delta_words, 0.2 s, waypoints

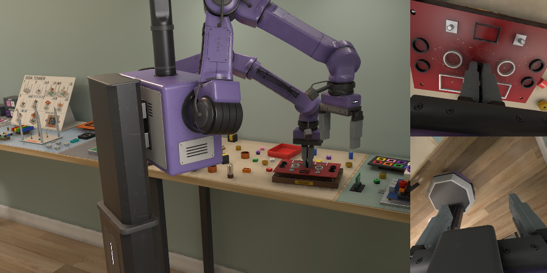R 334 355 1144, 0 100 0, 51 0 -86, 94. L 328 544 1489, 0 100 0, -92 0 39, 8. Base. Camera 600, -1 28 96, 100 5 0

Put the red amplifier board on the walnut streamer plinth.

R right 1 away 1 tipaway 0 L right 2 down 3 away 1 tipaway 0 close 7 B500500500
